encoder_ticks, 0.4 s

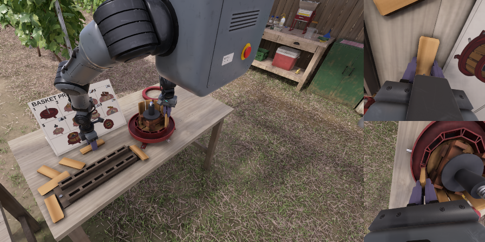R joints 69 28 -120 108 -57 -30 -133, 294 -132 944, 0 0 -100, 87 50 0, 11. L joints 56 12 -128 35 -37 10 -139, 494 247 793, 0 0 -100, 100 1 0, 39. Torso joints 656. Base. Camera -317 477 1610, 49 -60 -63, -73 -68 8
2830,2369,688,3282,1400,1712,530,11,2689,2183,596,2449,1629,2161,466,39,656,0,0,2048

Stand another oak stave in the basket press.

2829,2369,688,3281,1401,1711,529,24,2690,2184,597,2450,1629,2161,466,29,655,0,0,2048
